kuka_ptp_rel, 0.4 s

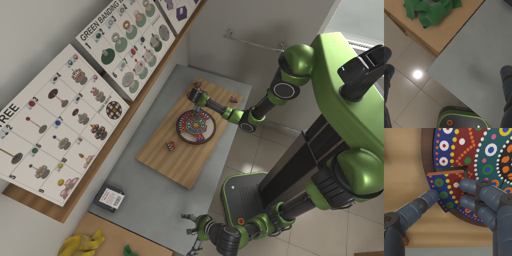R joints 36 7 94 -40 -97 -98, 390 -529 71, 1 0 -100, 56 83 1, 25, tips 0 -20 145, 12 22 147, -12 22 147. L joints 15 12 125 48 -105 92, 575 259 316, 57 4 -82, 7 -100 0, 126, tips 0 75 145, 12 -74 147, -12 -74 147. Torso joints 692. Base. Camera 579 374 1357, -8 -51 -86, -99 15 0

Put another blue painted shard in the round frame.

R: PTP_REL {A1 -0.23, A2 -0.20, A3 -1.28, A4 0.09, A5 0.99, A6 1.14}
R: GRIP(9.7)
